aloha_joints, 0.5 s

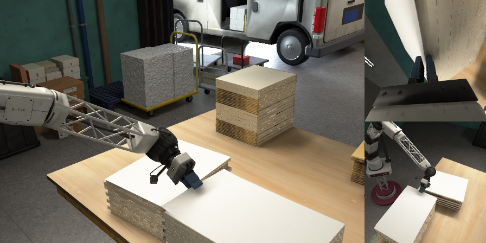R joints -37 30 9 84 -68 67 26, 907 474 1053, 63 -59 -50, -36 34 -87, 9. Camera 920 -602 1765, -4 91 -41, 100 3 -3
[-0.651, 0.517, 0.162, 1.472, -1.192, 1.168, 0.458, 0.10]

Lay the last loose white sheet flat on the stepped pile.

[-0.650, 0.503, 0.145, 1.458, -1.155, 1.178, 0.401, 0.00]
